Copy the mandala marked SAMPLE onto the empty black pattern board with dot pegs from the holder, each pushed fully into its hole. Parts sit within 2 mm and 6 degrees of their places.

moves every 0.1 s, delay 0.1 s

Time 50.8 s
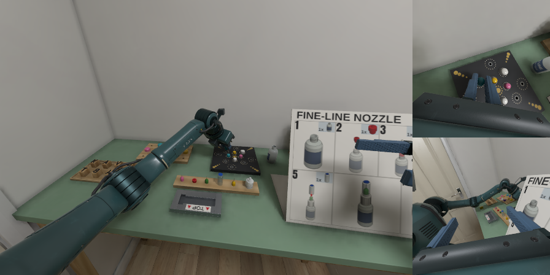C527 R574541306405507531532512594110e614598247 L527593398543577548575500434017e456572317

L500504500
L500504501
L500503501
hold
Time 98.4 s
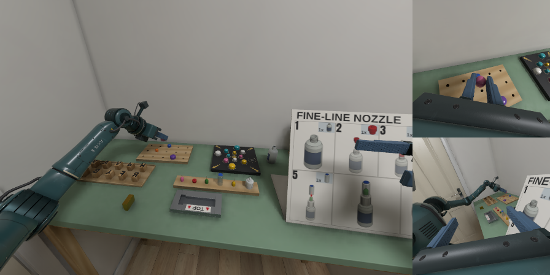C527 R574542306405507531532512594110e614598247 L460583402545564562581500441023e408577303

L555496493500513500500
L555497492500512500500
L554499491500511500500
L554499490500511500500
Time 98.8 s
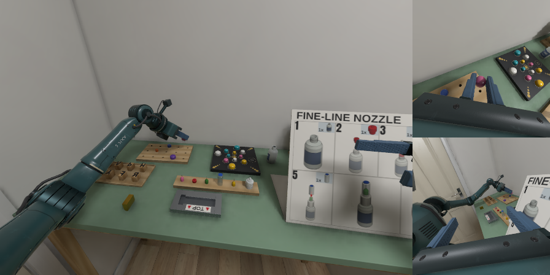C527 R574542306405507531532512594110e614598247 L484581399556564552568500426023e419576310

L553501489500511500500
L552501488500510500500
L553502487500509500500
L553502487500509500500
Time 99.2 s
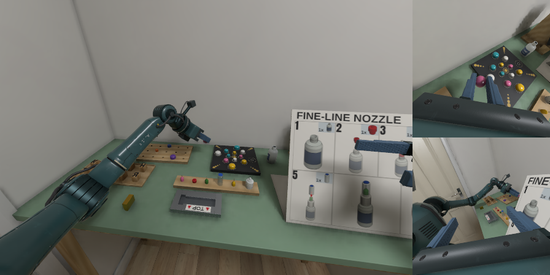C527 R574542306405507531532512594110e614598246 L508581394564565542555500417023e431575314

L552505487500509500500
L551505486500508499500e533500503
L551506485500508499500e534501501
L550508486500508500500
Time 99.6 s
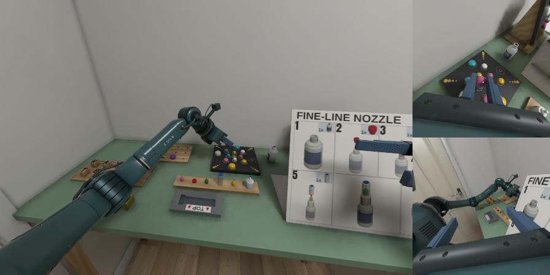C527 R574541306405507531532512594110e614598247 L533583387569564532543500410023e449574316

L545510487500507500500
L538511488500506500500
L528513491500504500500
L518514495501502500500
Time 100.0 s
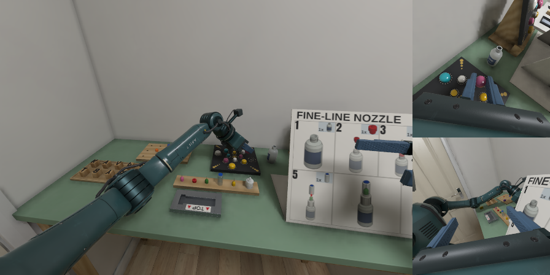C527 R574541306405507531532512594110e614598247 L549587383572564526534500406023e458573316

L508509498
L502503499
hold
hold
hold
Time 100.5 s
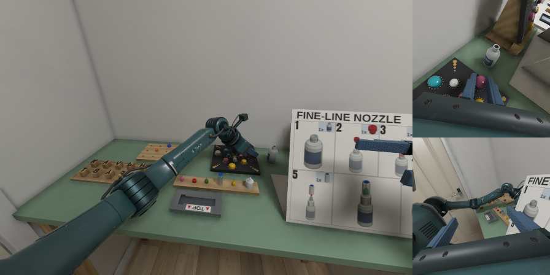C527 R574541306405507531532512594110e614598247 L552590382572564526534500406023e461574315

L500504500
L500508499
L500508499
L500506500
L500505500
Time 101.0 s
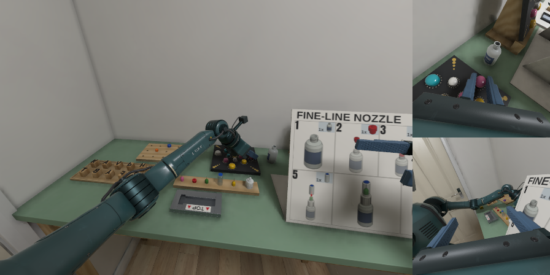C527 R574541306405507531532512594110e614598247 L552593381572564526534500406023e461575315

L500505500
hold
hold
hold
